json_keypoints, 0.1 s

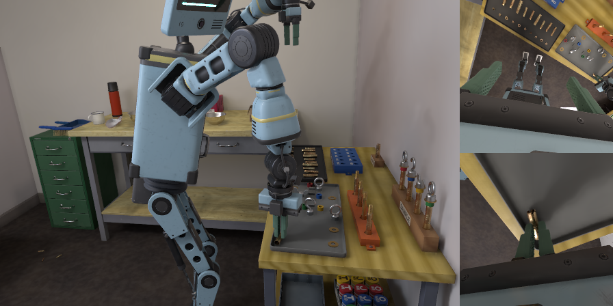R 273 -501 30, -1 0 -100, 84 -54 0, 9. L 452 27 536, 1 0 -100, 0 -100 0, 110. Base. Camera 72 -1334 558, 8 95 -31, 99 -10 -6
{"right": {"points": [274.1, -500.7, 150.3, 261.3, -493.5, 30.4, 285.6, -509.0, 30.3]}, "left": {"points": [451.0, 27.0, 656.4, 452.1, -37.8, 536.3, 452.0, 92.2, 536.5]}, "base": [0.0, 0.0, 0.000]}

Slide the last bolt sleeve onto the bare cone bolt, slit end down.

{"right": {"points": [281.7, -503.3, 147.2, 269.4, -495.5, 27.2, 294.0, -511.4, 27.2]}, "left": {"points": [452.3, 26.0, 656.3, 453.3, -38.7, 536.1, 453.3, 91.3, 536.4]}, "base": [0.0, 0.1, 0.000]}
